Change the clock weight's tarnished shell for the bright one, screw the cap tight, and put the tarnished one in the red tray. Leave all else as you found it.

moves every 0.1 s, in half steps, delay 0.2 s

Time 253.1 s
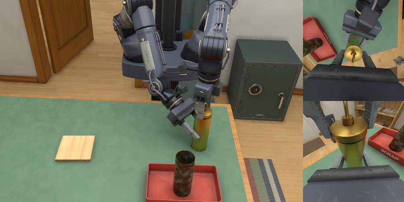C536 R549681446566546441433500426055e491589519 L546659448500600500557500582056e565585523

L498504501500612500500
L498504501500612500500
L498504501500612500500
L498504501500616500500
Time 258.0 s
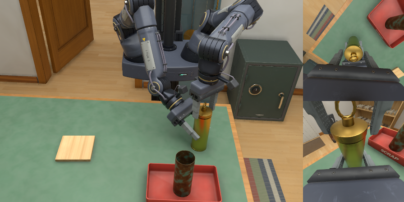C536 R549681446566546441433500426055e492589520 L546659448500600500427500431066e587596515

L497500503500384500500
L497500503500388500500
L498502501500386500500
L498502501500388500500
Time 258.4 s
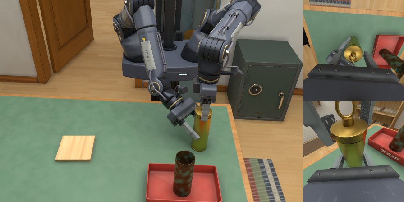C536 R549681446566546441433500426055e492589519 L546659448500600500501500400066e584593516

L498500501500386500500e490494503
L497500503500388500500
L498500501500386500500
L498500501500384500500
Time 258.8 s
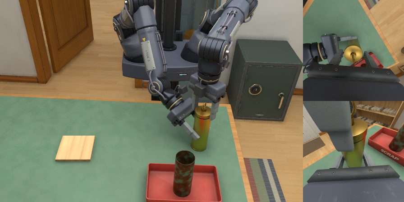C536 R549681446566546441433500426055e492589519 L546659448500600500572500430066e582591517

L498500501500386500500
L498500501500384500500
L498500501498386501500
L497502503498386501500
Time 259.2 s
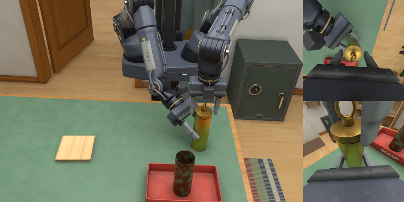C536 R549681446566546441433500426055e492589520 L547659448500600500600500504066e578590518

L498502504500388500500
L497502503500388500500
L498500501500384500500
L498500501500388500500e488496505
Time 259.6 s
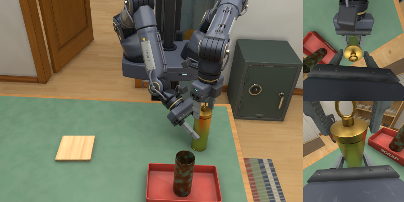C536 R549681446566546441433500426055e492589520 L546659448500600500556500583066e574587520

L498500501500386500500
L498502501500386500500
L498502501500386500500
L497500503498386501500
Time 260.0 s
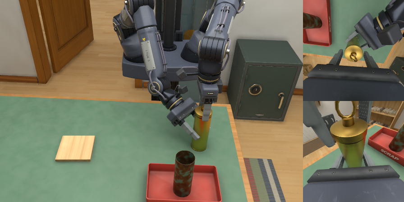C536 R549681446566546441433500426055e492589520 L546659448500600500490500599066e572586521

L498500501498390501500
L498500501500414500500
L498502501500444500500
L498500501500460500500
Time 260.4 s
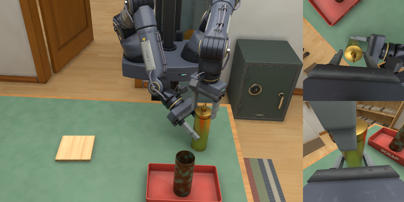C536 R549681446566546441433500426055e492589520 L546659448500600500422500563066e567585522

L500500503500462500500
L498504504502464499500e457500508
L498504504500466500500e426502515
L496498501497478500500
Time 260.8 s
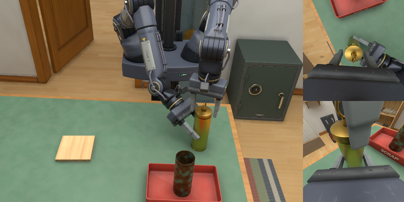C536 R549681446566546441433500426055e492589520 L547659448500600500407500537066e565585523

hold
hold
hold
L498502501
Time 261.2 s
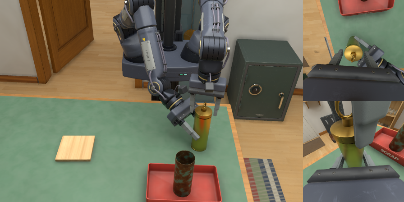C536 R549681446566546441433500426055e492589520 L546659448500600499403500524066e556585525

hold
L498502501502500499460
L498502501500500500460
L498502501500500500460
L497500503500500500460
L498500501500500500490
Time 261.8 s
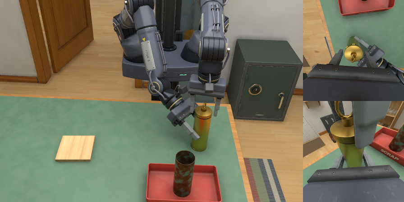C536 R549681446566546441433500426055e492589520 L546659448500600500403500524063e556586524

L498500501500500500490
L498500501500524500490
L498500501500568500500
L498500501499602498500
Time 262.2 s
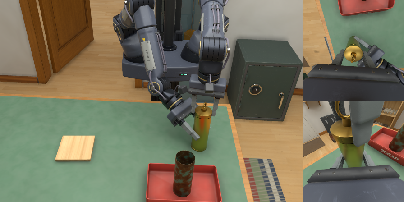C536 R549681446566546441433500426055e492589520 L546659448500600500403500525056e556586524

L500500503499612498500
L500500503500614500500
L500500503500612500500
L498500501499614498500
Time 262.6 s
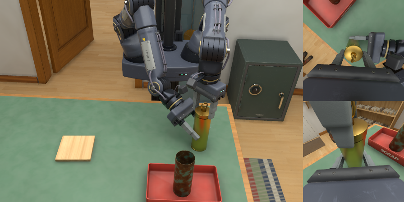C536 R549681446566546441433500426055e492589520 L546659448500600500442500582056e559585524

L498500501499612498500
L498500501499614498500
L498500501500614500500
L498500501500612500500
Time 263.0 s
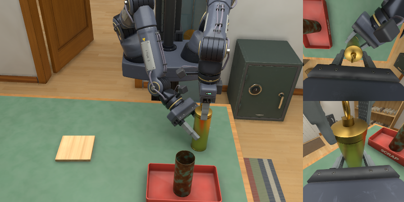C536 R549681446566546441433500426055e492589520 L546659448500600500520500598056e564585523

L498500501500614500500
L498500501500614500500
L498500501500614500500
L498500501500614500500
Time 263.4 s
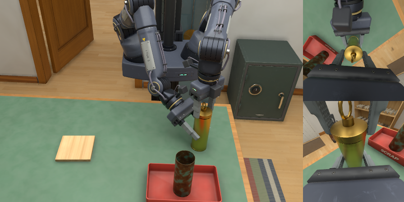C536 R549681446566546441433500426055e492589520 L546659448500600500589500545056e569586522

L498500501500614500500
L498500501500616500500
L498500501498616501500
L498500501498614501500
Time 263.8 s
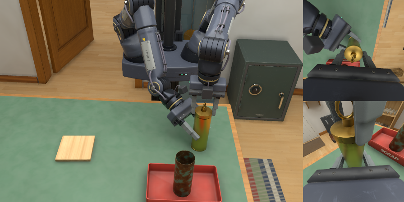C536 R549681446566546441433500426055e492589520 L546659448500600500597500476056e572587521

L498500501500614500500
L498500501500614500500
L498500501500614500500
L498500501500612500500
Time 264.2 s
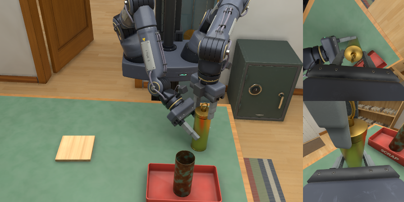C536 R549681446566546441433500426055e492589520 L546659448500600500548500412056e576588520

L498500501500614500500
L498502501500614500500
L498502501500614500500
L498502501500616500500
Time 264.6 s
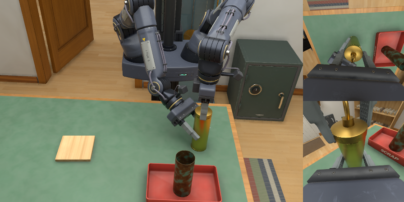C536 R549681446566546441433500426055e492589520 L546659448500600500471500404056e579590518

L497502503499616498500
L498502504498612501500
L498502504500616500500
L498502504500596500500
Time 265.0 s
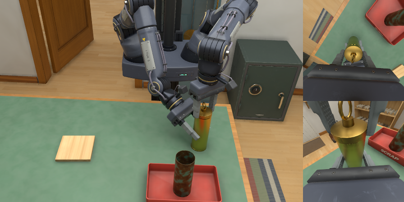C536 R549681446566546441433500426055e492589520 L546659448500600500406500465055e582592517

L498502504500560500500
L498502504500536500500
L498502504500526500500
L500502503500524500500
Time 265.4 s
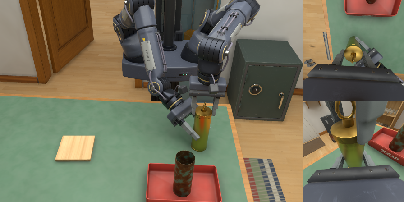C536 R549681446566546441433500426055e492589520 L546659448500600500401500512055e584594516

L500502503500526500500
L500502503500526500500
L498502504500526500500e512510495
L498504504500526500500e531536484
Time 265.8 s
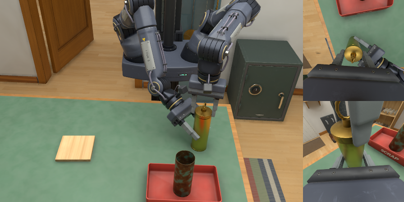C536 R549681446566546441433500426055e492589520 L546659448500600500405500531055e584594516

L500502503500518500500e534540484
hold
hold
hold
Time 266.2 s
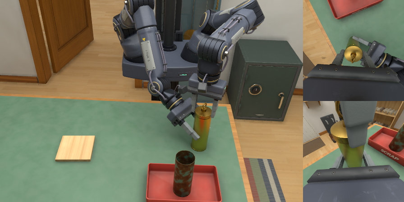C536 R549681446566546441433500426055e492589520 L546659448500600500411500545055e589599514

L500502503500498500511
hold
hold
hold
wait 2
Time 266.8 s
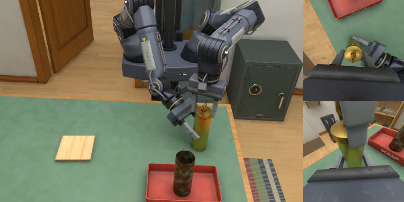C536 R549681446566546441433500426055e492589520 L546659448500600500410500544064e589600513

L497500503500486500500
L497500503500446500500
L497502503500408500500
L498502501500392500500e495492504
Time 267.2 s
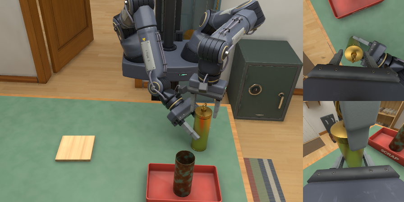C536 R549681446566546441433500426055e492589520 L547659448500600500409500541066e589600514

L498500501500388500500
L500500503500386500500
L497500503500386500500
L498500501500386500500
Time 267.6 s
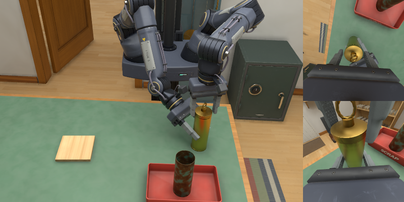C536 R549681446566546441433500426055e492589519 L546659448500600500404500471066e588598514

L498502501500386500500
L498502501500388500500
L497500503500388500500e491490505
L497500503500386500500
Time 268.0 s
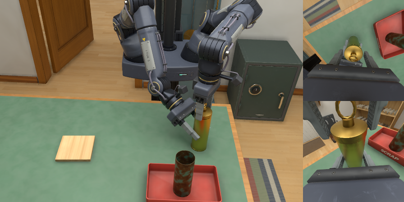C536 R549681446566546441433500426055e492589519 L547659448500600500455500411066e586595515

L500502503500384500500
L498502501500386500500
L498500501500386500500
L498500501500388500500
